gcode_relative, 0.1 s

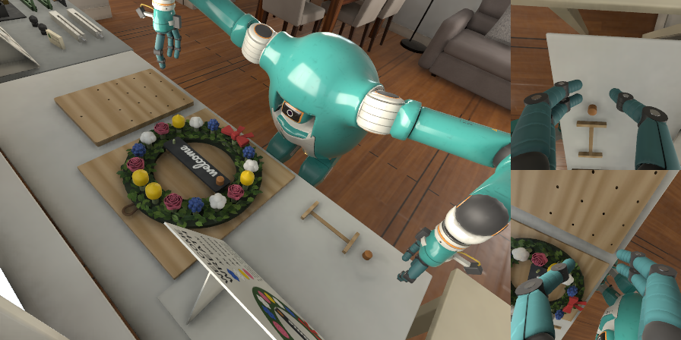R 385 -357 957, 0 1 -100, -85 -52 0, 60, tips 0 -39 145, 12 38 146, -12 38 146. L 341 518 831, -1 1 -100, 100 2 -1, 39, tips 0 29 146, 12 -27 147, -12 -27 147. Base. Camera 855 368 1413, -57 -37 -74, -68 71 16

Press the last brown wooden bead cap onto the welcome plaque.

T2 G91 G1 X0.3 Y-4.1 Z-0.2 A0.0 B0.0 C0.0 S39.0
